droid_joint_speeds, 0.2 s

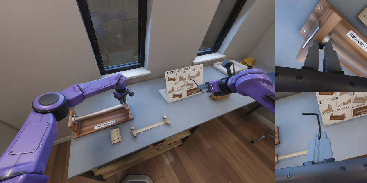R joints 124 89 71 122 -77 -71 -140, 532 -347 396, 68 18 -71, 25 -97 0, 3. L joints 91 20 74 65 71 92 -115, 608 112 174, 0 0 -100, -75 67 0, 15. Torso joints 841. Base. Head 0 45. Camera 132 0 760, 71 0 -71, 0 -100 0

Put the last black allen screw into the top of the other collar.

[0.00, -0.01, 0.00, -0.01, 0.01, -0.01, 0.00, 1.00, -0.15, 0.02, 0.26, -0.02, -0.28, 0.17, 2.00, 0.84, -0.003, 0.000, 0.000, 0.00, 0.00, 0.00]
